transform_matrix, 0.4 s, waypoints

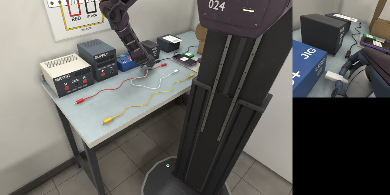R -197 -497 798, -17 -47 -86, -98 15 11, 3, tips 15 27 90, 16 48 92, 6 37 54, -9 35 49, -18 34 45. Base. Camera 528 128 1322, -60 -50 -62, -65 76 2
matrix: -0.079 -0.982 -0.174 -0.197 -0.869 0.154 -0.471 -0.497 0.489 0.114 -0.865 0.798; gripper: 0.003; thumb: 0.015 0.027 0.090; index: 0.016 0.048 0.092; middle: 0.006 0.037 0.054; ring: -0.009 0.035 0.049; little: -0.018 0.034 0.045
base: 0.000 0.000 0.000

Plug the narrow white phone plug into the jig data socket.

matrix: -0.055 -0.968 -0.243 -0.198 -0.870 0.167 -0.464 -0.499 0.490 0.186 -0.851 0.798; gripper: 0.000; thumb: 0.015 0.031 0.089; index: 0.016 0.044 0.090; ring: -0.009 0.035 0.048
